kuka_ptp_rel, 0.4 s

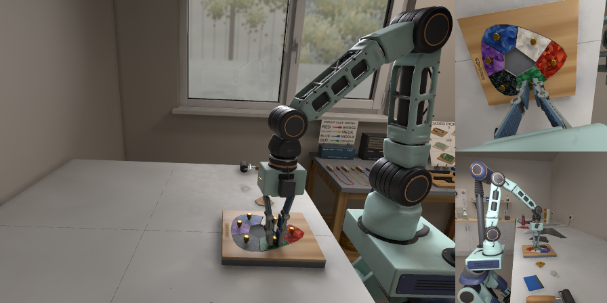R joints -15 3 -1 127 1 50 -83, 361 86 48, 0 1 -100, -99 -12 0, 11. Torso joints 295. Base. Camera 502 670 450, -3 -95 -31, -100 1 4

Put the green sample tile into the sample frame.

PTP_REL {A1 0.71, A2 -2.77, A3 -0.50, A4 -1.86, A5 -0.09, A6 4.63, A7 -0.13}
GRIP(30.3)
